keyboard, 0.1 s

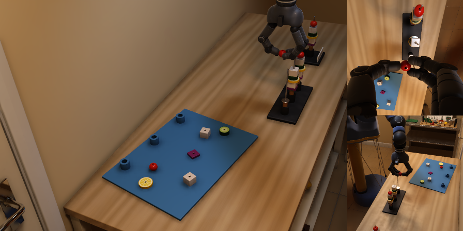R 297 686 1255, 0 100 0, 87 0 -50, 13, tips 0 -20 159, 15 16 160, -15 15 160. Base. Camera 897, -5 58 81, 100 8 0

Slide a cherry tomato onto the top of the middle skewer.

> d13 w8 x13
